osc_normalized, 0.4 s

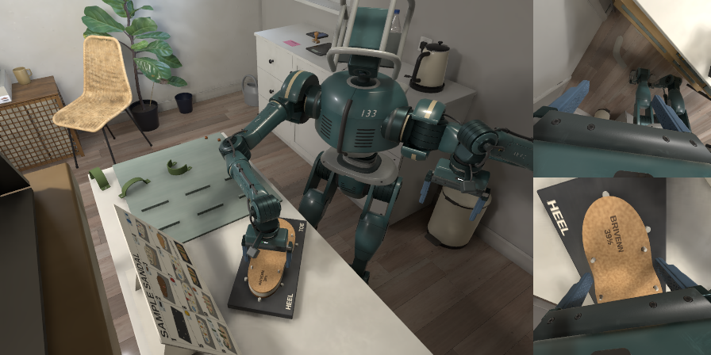R 527 -37 60, -1 0 -100, 39 -92 0, 110. L 258 343 252, 0 0 -100, 0 -100 0, 110. Base. Camera 1037 317 876, -64 -44 -63, -55 83 -2

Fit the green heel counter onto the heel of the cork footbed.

[-0.075, -0.189, 0.184, 0.000, 0.000, 0.000, -1.00, 0.000, 0.000, 0.000, 0.000, 0.000, 0.000, -1.00, 0.000, 0.000, 0.000]
